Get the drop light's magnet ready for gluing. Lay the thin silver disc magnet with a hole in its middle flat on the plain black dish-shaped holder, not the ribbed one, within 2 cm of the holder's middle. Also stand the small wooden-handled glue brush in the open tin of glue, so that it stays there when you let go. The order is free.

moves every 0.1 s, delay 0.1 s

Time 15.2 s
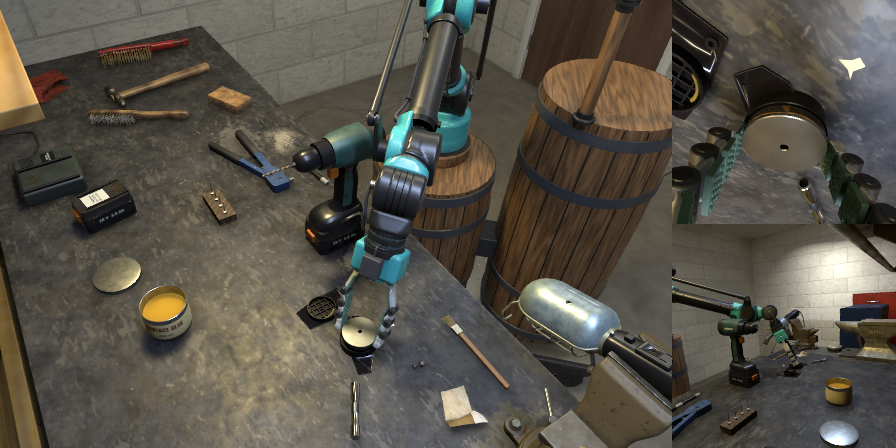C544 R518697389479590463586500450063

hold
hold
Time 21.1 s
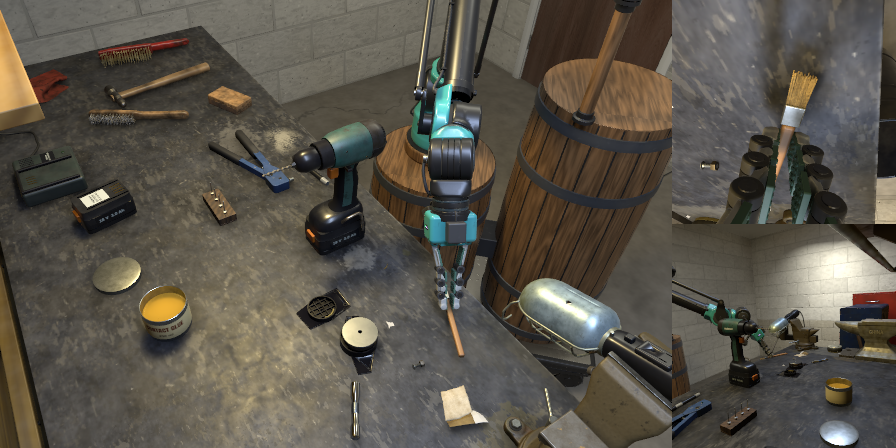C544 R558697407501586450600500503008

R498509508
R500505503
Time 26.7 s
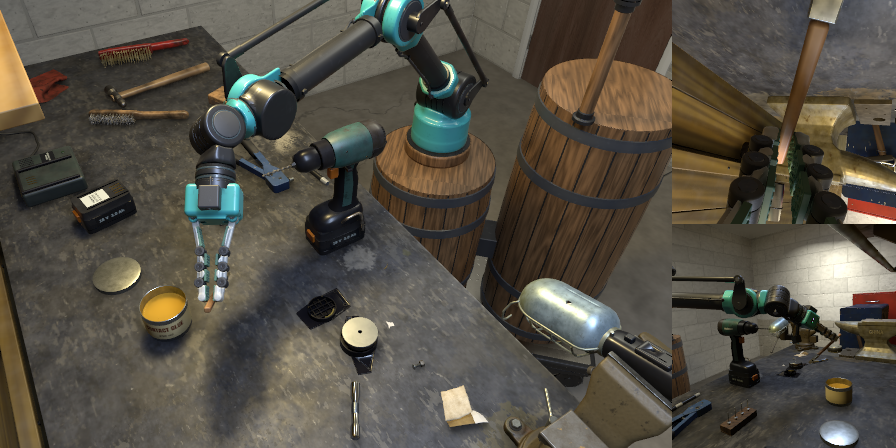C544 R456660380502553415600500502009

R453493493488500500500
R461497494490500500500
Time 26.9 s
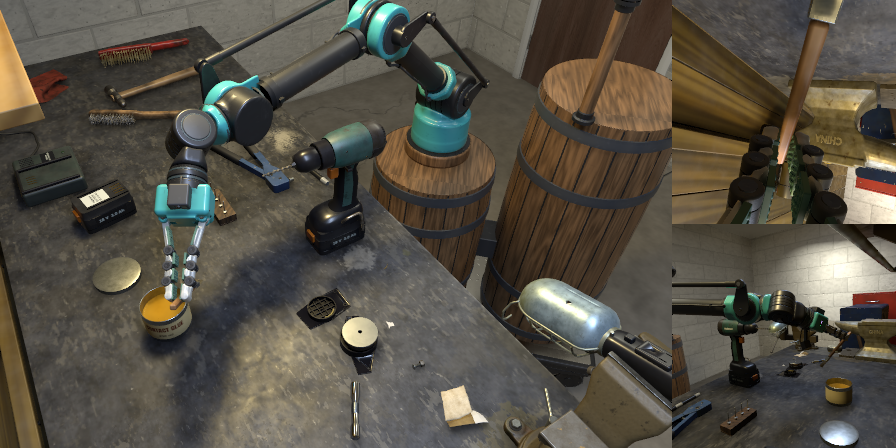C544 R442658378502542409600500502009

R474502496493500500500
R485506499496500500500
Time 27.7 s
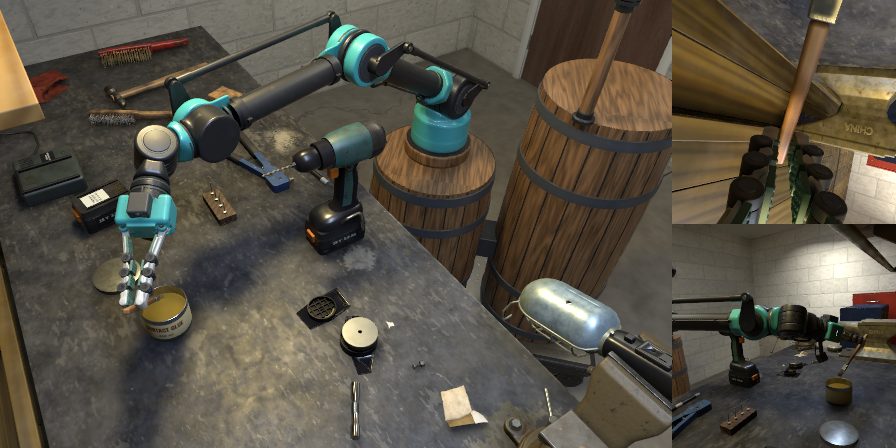C544 R431660377502534406600500502009

R501513508
R500521512
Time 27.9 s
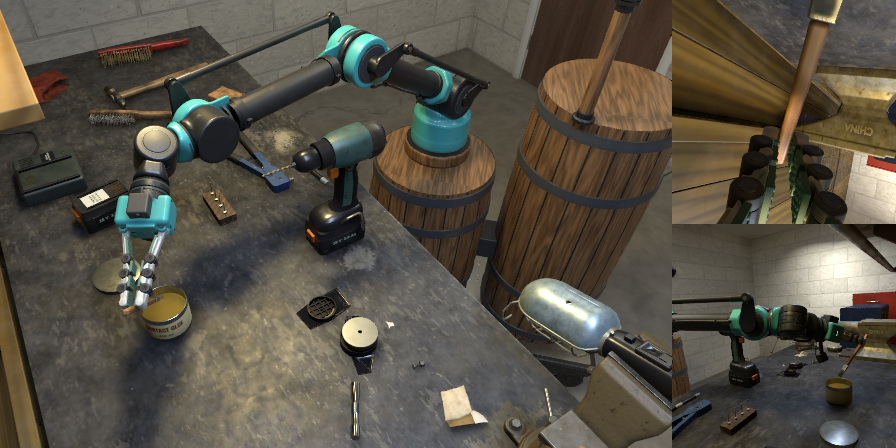C544 R431662377502533406600500502009

R500527514
R500527513
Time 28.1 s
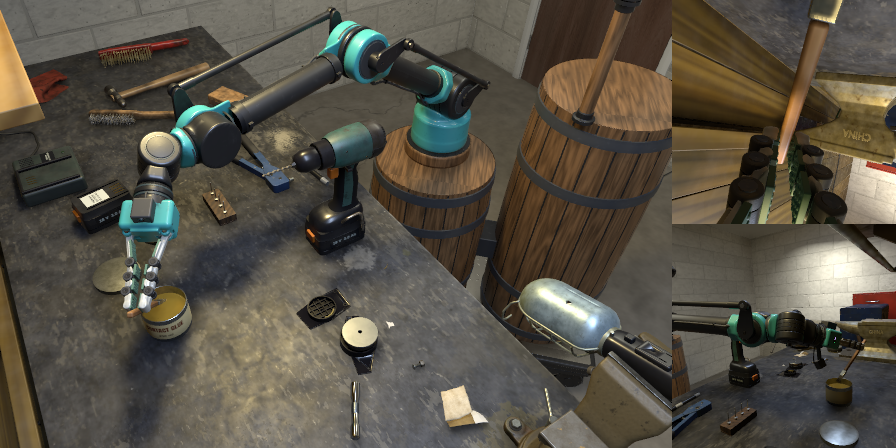C544 R431667380502533406600500502009

R501523512
R501516509
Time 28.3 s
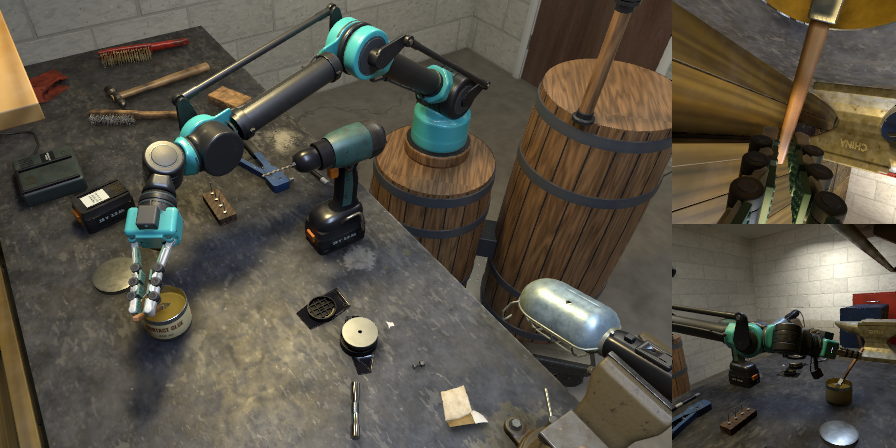C544 R431674383502533406600500502009

R501510506
R501505504
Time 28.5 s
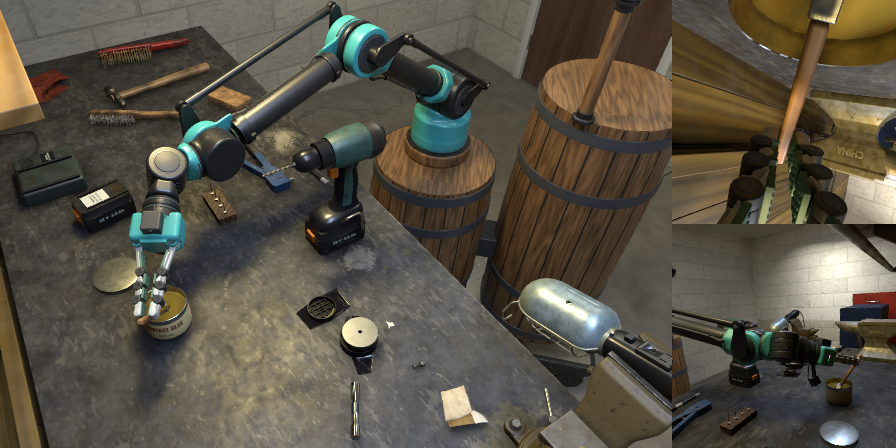C544 R431676384502533406600500502009

hold
hold
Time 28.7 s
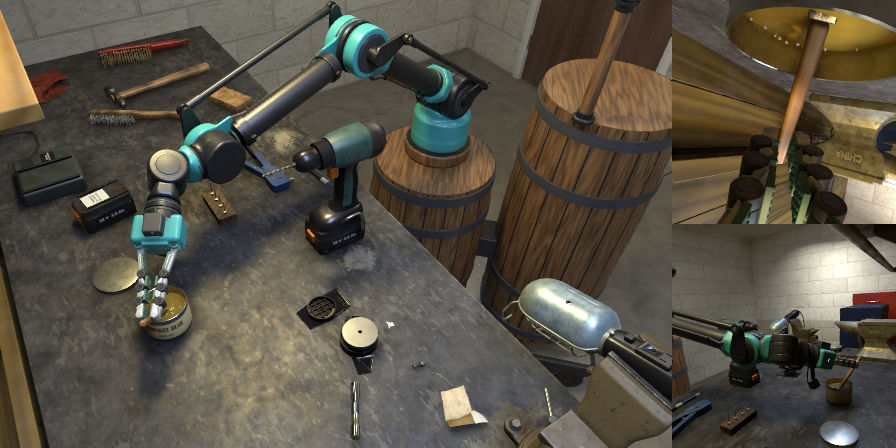C544 R431678385502533406600500502009

hold
hold
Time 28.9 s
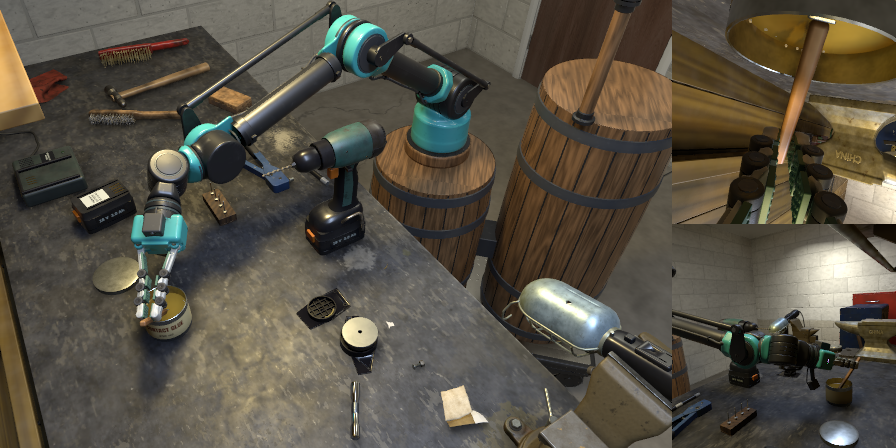C544 R431678385502534406600500502009

R501498501500500500529
hold
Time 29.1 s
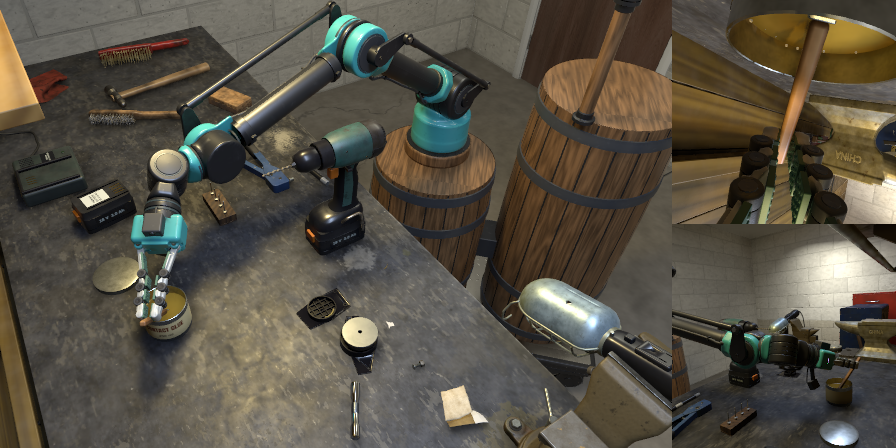C544 R431678385502534406600500502009

hold
hold
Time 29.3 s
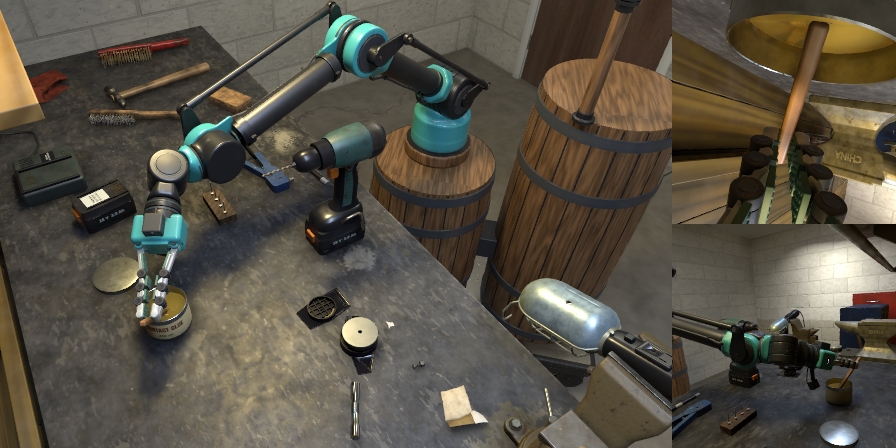C544 R431678385502534406600500502010

hold
hold
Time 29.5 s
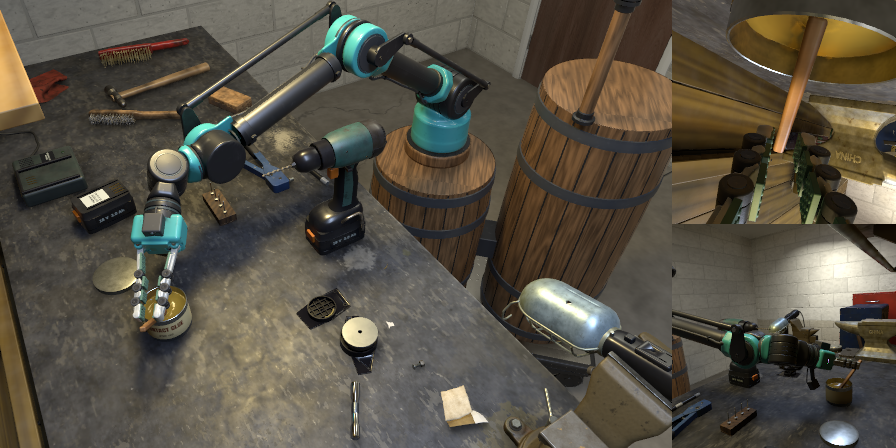C544 R431678385502534406600500502024

hold
R501496506
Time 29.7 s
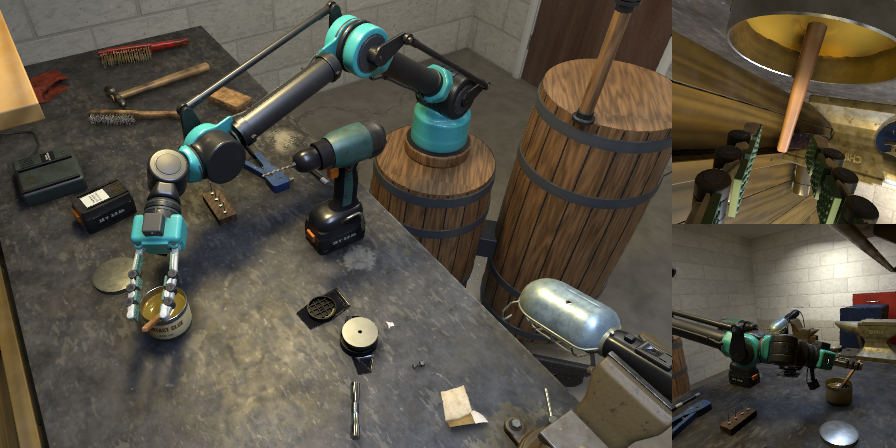C544 R431678385502534406600500502038

R501493514
R501487523
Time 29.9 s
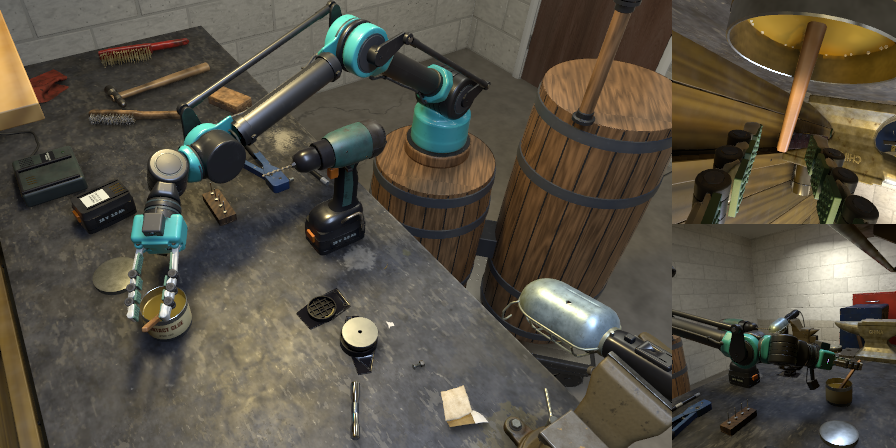C544 R431678386502534406600500502038

R501481528500500500540
R501475527500500500540
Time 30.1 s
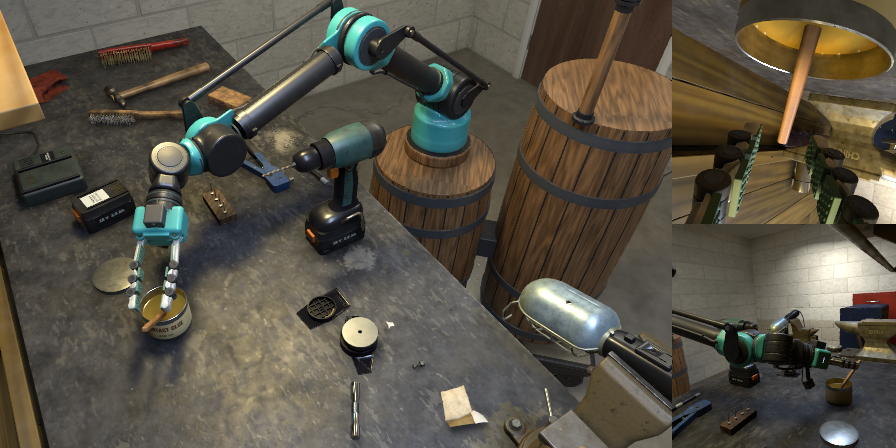C544 R431675392502534406600500502038

R501469522500500500540
R500467517500500500540
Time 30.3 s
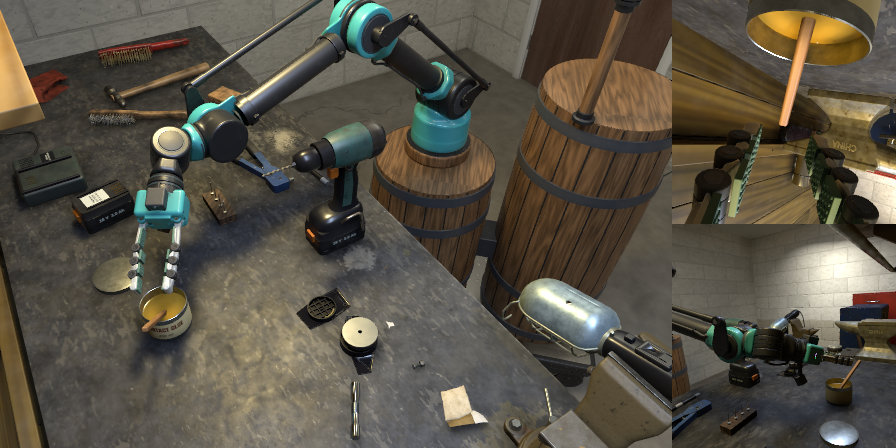C544 R431670397502534406600500502038

R501469512500499500540
R501475508500499500540
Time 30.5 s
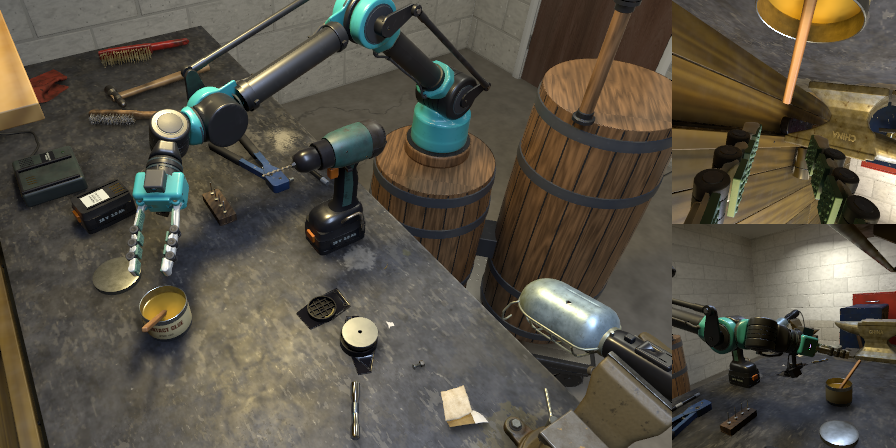C544 R431663400502534406600500502047

R501481506499500500540
R501488505499500501540
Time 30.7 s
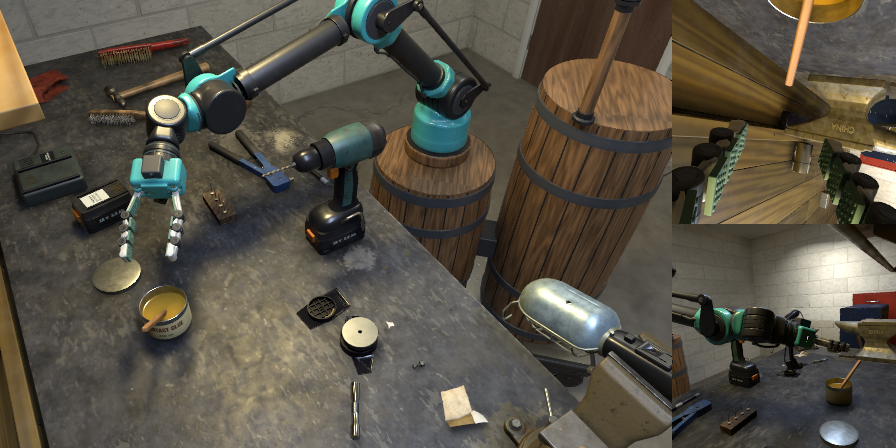C544 R431658402503534406600499503073

R501494503500500501538
R501498501500500500500
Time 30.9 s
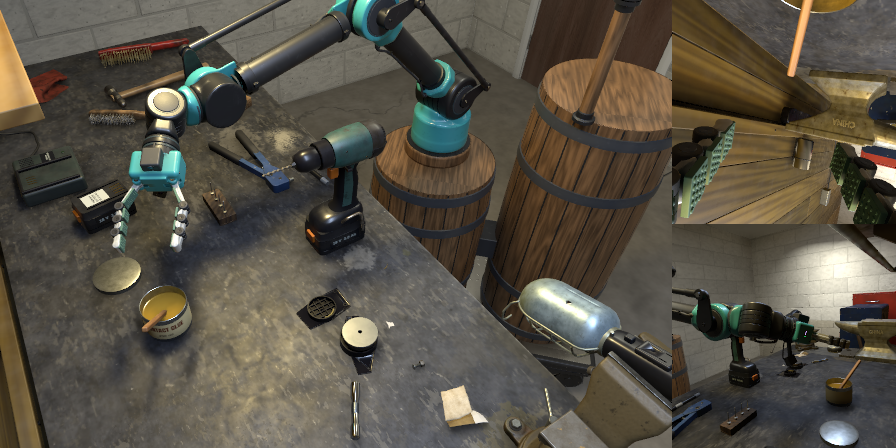C544 R431657402503534406600500503078

hold
hold
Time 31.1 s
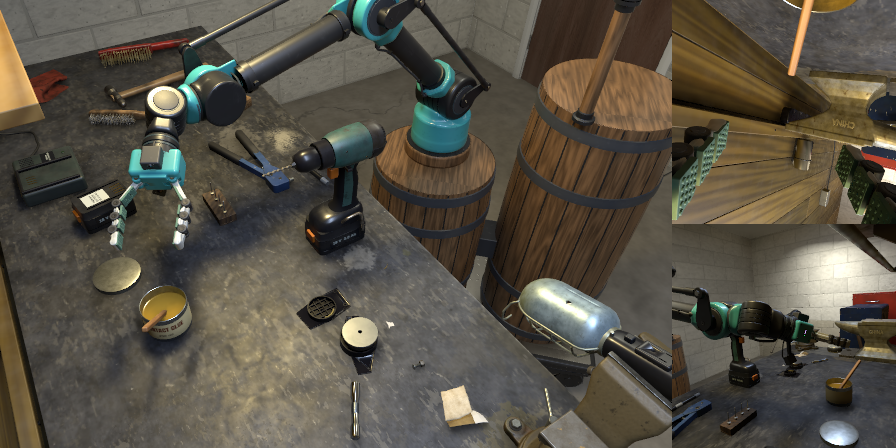C544 R431657402503534406600500503091

hold
hold
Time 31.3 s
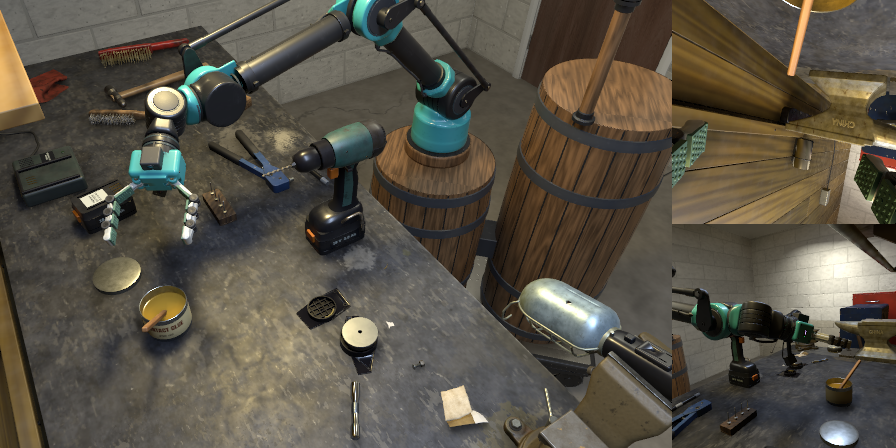C544 R431657402503534406600500503116

hold
hold
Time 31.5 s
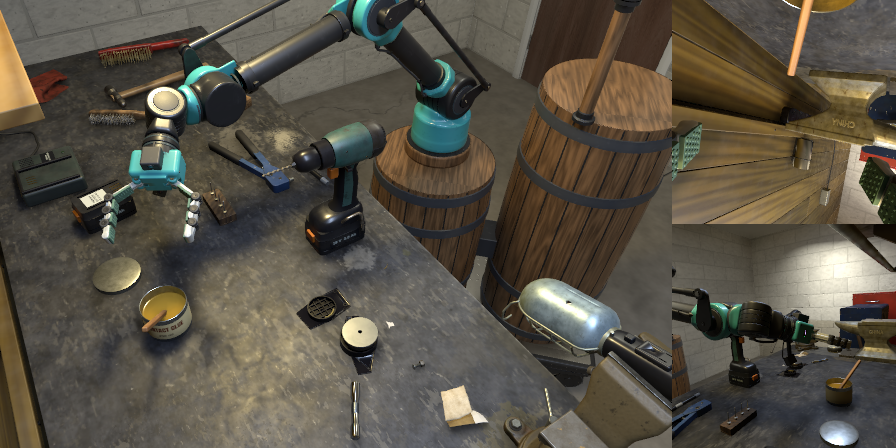C544 R431657402503534406600500503116

hold
hold
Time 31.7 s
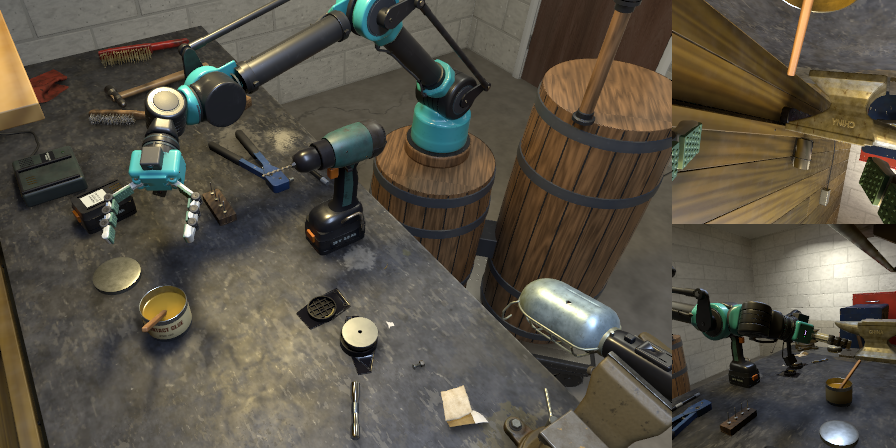C544 R431657402503534406600500503116

hold
hold
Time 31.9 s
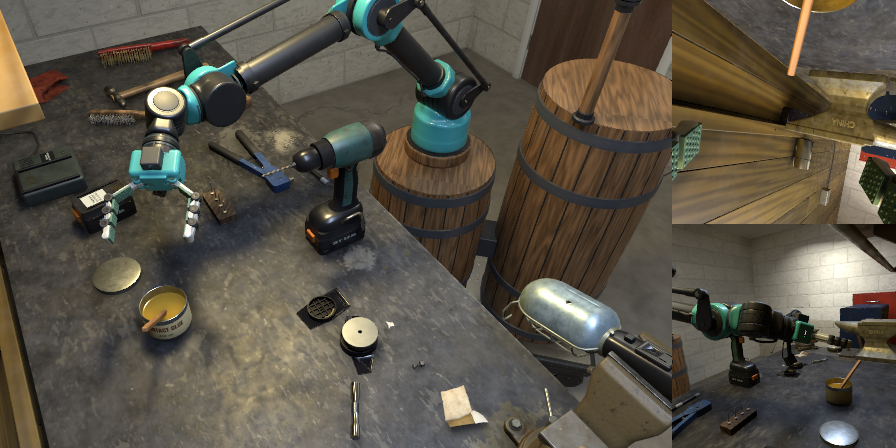C544 R431657402503534406600500503116

hold
hold
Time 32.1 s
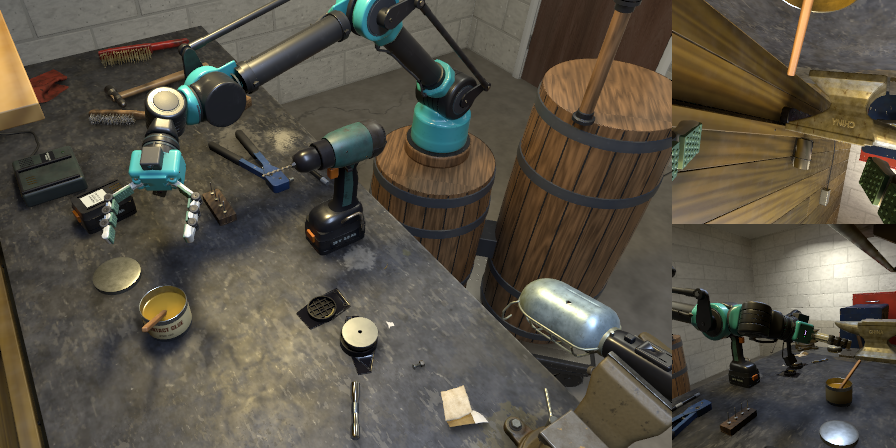C544 R431657402503534406600500503116

hold
hold
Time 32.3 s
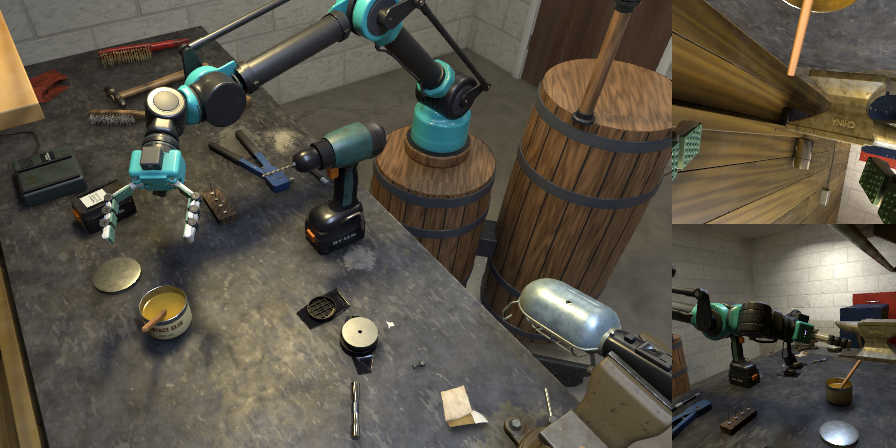C544 R431657402503534406600500503116

hold
hold
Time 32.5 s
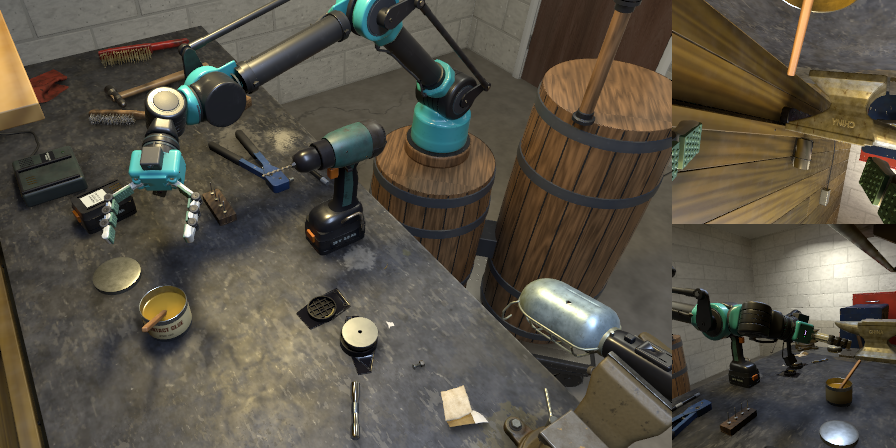C544 R431657402503534406600500503116

hold
